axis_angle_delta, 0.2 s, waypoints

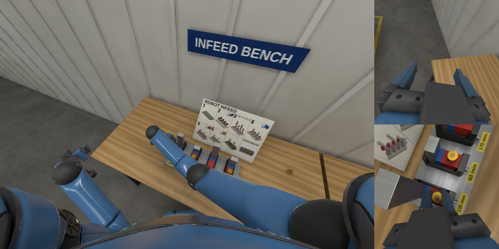R 500 47 86, 3 -50 -87, -100 -8 1, 27. L 392 507 265, 59 55 -60, 71 -70 5, 94. Base. Camera 104 -2 851, 61 -2 -79, -3 -100 0

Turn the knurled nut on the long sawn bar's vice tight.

right position: 0.0 0.2 0.0; rotation: 0.00 0.00 -1.00 7.5; gripper: 3.5
left position: 0.1 0.0 -0.1; rotation: -0.13 0.77 -0.63 0.6
base: 0.0 0.0 0.0
